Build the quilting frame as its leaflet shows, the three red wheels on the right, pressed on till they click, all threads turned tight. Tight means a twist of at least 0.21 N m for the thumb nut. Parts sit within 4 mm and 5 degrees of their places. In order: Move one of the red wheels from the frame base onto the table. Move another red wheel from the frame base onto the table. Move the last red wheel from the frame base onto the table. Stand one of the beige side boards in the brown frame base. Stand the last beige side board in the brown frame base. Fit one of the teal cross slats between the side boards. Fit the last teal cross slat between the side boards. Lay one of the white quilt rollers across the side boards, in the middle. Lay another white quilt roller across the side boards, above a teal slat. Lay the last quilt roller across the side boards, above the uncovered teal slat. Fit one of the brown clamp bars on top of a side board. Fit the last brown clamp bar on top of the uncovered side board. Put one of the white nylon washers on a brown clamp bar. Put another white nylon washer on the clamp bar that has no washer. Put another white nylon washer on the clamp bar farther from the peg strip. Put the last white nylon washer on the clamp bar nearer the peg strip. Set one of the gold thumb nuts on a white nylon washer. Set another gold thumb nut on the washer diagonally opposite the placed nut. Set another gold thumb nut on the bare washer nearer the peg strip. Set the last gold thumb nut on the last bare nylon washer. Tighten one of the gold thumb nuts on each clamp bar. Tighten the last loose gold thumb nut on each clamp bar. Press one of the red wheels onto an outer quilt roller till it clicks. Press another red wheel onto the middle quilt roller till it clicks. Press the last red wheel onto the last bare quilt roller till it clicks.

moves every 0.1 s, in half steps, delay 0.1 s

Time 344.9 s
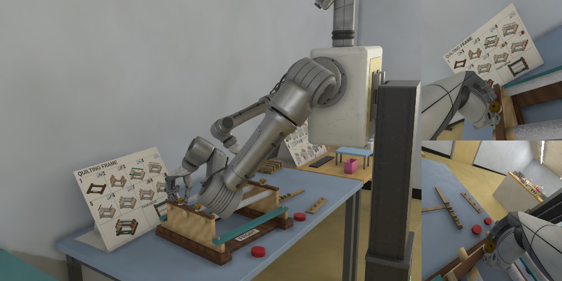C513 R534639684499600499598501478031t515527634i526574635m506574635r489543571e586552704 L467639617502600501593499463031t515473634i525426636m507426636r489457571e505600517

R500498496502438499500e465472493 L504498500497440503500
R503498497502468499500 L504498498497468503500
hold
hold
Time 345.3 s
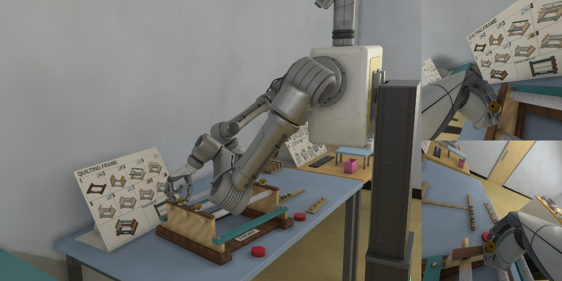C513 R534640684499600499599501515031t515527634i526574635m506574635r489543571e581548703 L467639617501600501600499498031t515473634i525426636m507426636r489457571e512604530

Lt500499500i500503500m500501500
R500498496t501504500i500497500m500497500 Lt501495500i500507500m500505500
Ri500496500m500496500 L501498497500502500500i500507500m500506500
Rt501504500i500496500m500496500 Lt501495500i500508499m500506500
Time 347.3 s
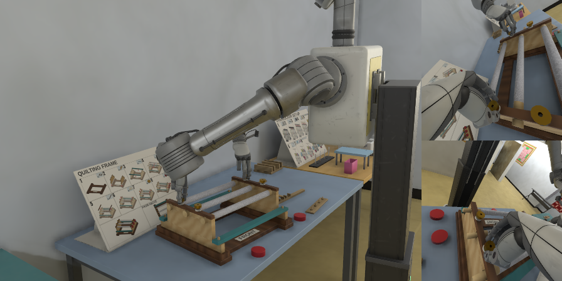C513 R535640684501600501496501400020t516532634i526568635m507569635r489545561e606548710 L468640617499600499480499402019t515469634i526434636m507432635r489455561e479569508

R503498501499596503500t500509497r500502499 L499496498501596497500t501488497
R503498501501592502500t500509497 L500496500501592497500t501488497
R500498500502588504500t500509498i498495498 L503496501501588497500t501488497
R498498496502580504500t499508498i498494498e562516494 L503496501499584498500t501488497i498507498
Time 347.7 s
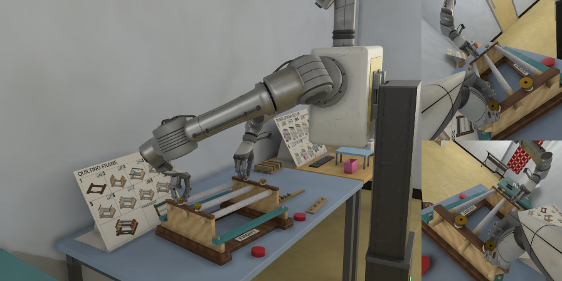C513 R535640684502600500434502425019t516533633i527568636m507569635r489547560e621543713 L467640616499600501423500436020t515469634i526434636m507432635r489453560e475561523

R500498494500576504500t499508498e579570476 L501496502499580498500t501488497
R500498496502580504500t500509498e588610457 L503496501498584501500t501488497
R500498496502594504500t500510498i499496499m500497499 L503496501498594501500t501488497
R500498496503604503500t500510498 L503496501498604501500t501488497
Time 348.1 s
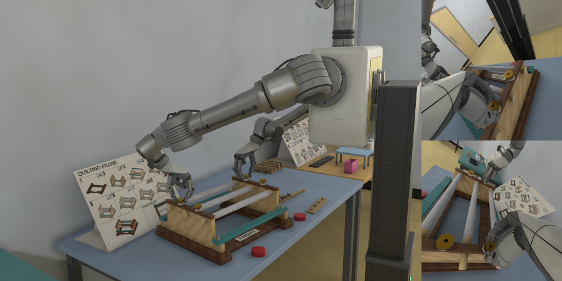C513 R535640684502600499404502473020t515532634i526567635m507568634r489547560e636554709 L467640616500600501400500491020t515468634i526434636m507432635r489453560e478560542

R501498497503608503500t500510497 L502496499498606501500t500488497
R499498498503608503500t500510497 L501498497499608503500t500489497
R498498496504606500500t500510497 L501498497499608503500t500489497e541488572
R498498496504596498500t500510498 L502496499498598501500t500489497
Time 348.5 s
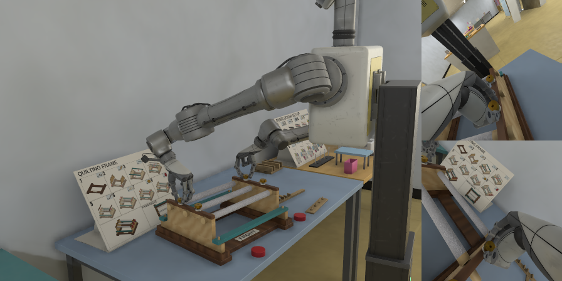C513 R535640684500600498412500548020t515532634i526567635m507568635r489547560e645582692 L467640617501600501421500562020t515468634i526434636m507432636r489453560e487558563

R498498496504578498500t500510498 L502496499498578501500t500488497
R498498496504552498500t500510498 L504498498499552503500t500488497
R500498494504524498500t500511497 L503496497499524503500t500489497
R500498496t500511497 Lt500488497
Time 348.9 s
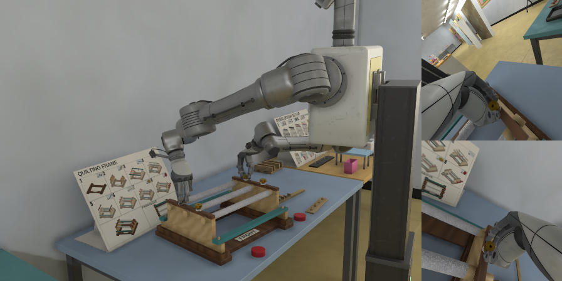C513 R535639684499600499446500584020t515531634i526567635m507568635r489547560e637599678 L467640617500600500460500591020t515469634i526434636m507432635r489453560e489556568

Rt500510497 Lt500488497
Rt499510497 Lt500488497
Rt499510497 Lt500488497
Rt499510498 Lt500488497
Rt499510498 Lt500488497
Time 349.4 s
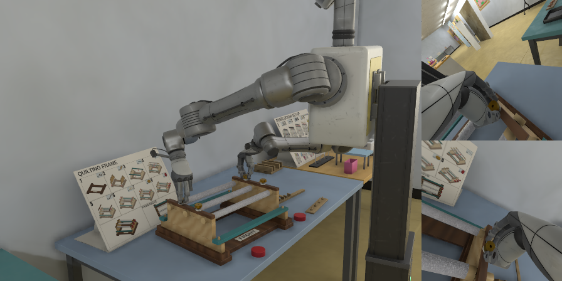C513 R535640684500600500446500584020t516532634i526567635m507568635r489547560e636600677 L467640617500600500460500592020t515469634i526434636m507432635r489453560e489556568

Rt499510498 Lt500488497
Rt499510497 Lt500488497
Rt499510497 Lt500488497
Rt499510497 Lt500488497
Rt499508498i499497499m500497499 Lt500491498i499506498m500504498
Rt500503500i500499500m500499500 Lt500497499i500502499m500501499
R499498498500498500500t500499500i500501500m500501500 Lt500501500i500499500m500499500
hold
R501498497500494500500t500499500i500501500m500501500 L503498497500494500500t500501500i500499500m500499500
R501498497500476500500i500501500m500501500e515476526 L503498497500474500500i500499500m500499500
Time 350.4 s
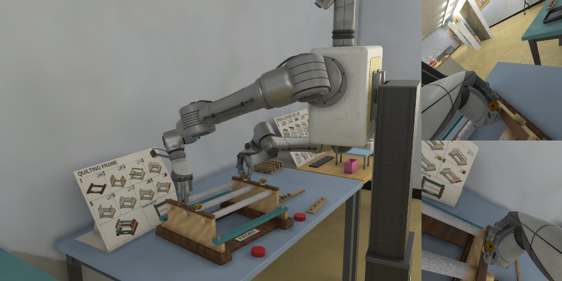C513 R534639684500600500445500584022t515530634i526568635m506569635r489547560e636600677 L467639617500600500460500592022t515470634i526433636m507431636r489453560e489556568

R501498497500452500500t500498500i500503500m500504500 L503498497500452500500t500503500i500497500m500497500
R502498499500424500500t500497500i500504500m500504500 L502498495500426500500t499504500i499493500m500496500r500501503
R502498499498404501500t500497499i500503500e543400582 L502498495502404499500t500503500i499492499r500503506e484502478
R501496497498394501500 L500498496502394499500t500501500i500496499r500503507
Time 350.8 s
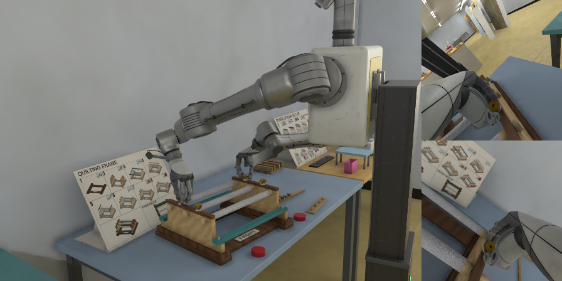C513 R534640684501600501421500562028t515528634i526571635m506572635r489547560e642591685 L468640617500600499433500574029t515473634i526428636m507428636r489453561e489557567

R500494496498392501500t500501500i500501500r500498504 L500496494502394499500t500499500i501500500r500502507
R500496496496392502500t500501500i500501500r500499505 L499498492502394499500i500502500
R501494497494394502500r500499506 L500496494502396499500r500500503e458514389
R501492502496406502500m500501500r500499506 L500496496501404497500
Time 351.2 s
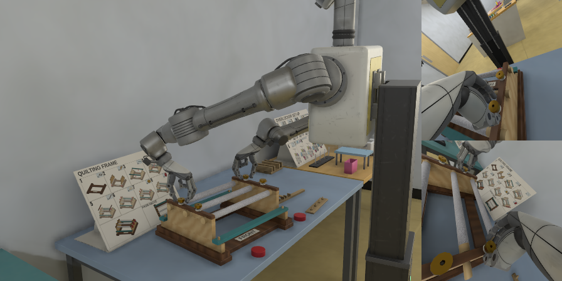C513 R534640683501600501401502489030t515527634i526573635m506573635r489545564e642566703 L468640617499600499400499507032t515473634i526425635m507426636r489457570e481559551

R502492506496420502500 L500496496504416498500r500500501
R503494503497422499500r500499504 L502498495504420498500e483510407
R502494499497416499500r500499502 L503498497502416499500
R499492492497410499500i499500500 L502498495503410501500
